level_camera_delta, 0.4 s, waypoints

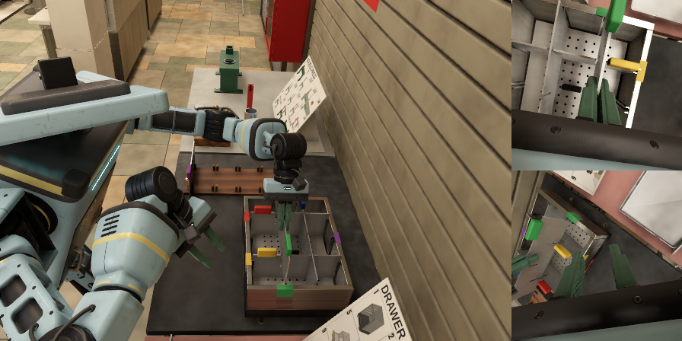R -44 647 546, 54 84 2, -58 38 -72, 33. L 125 730 723, 2 90 -44, -100 0 -5, 3. Base. Camera 938, 4 61 79, 100 -7 0

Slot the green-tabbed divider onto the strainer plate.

R500500500 L500511499500500500497 B500500500
